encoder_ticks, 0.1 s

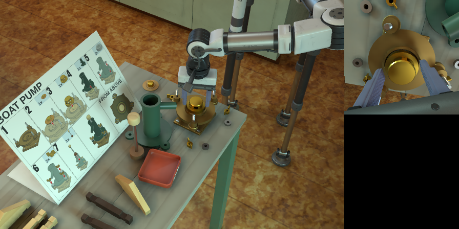R joints -31 96 99 113 88 80 -91, 651 -191 843, 1 1 -100, 16 -99 -1, 60. Torso joints 616. Camera 1557 1 1787, -65 -19 -74, -29 96 0
1698,3145,3172,3339,3049,2955,1012,60,616

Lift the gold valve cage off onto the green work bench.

1697,3146,3172,3340,3049,2954,1012,20,616
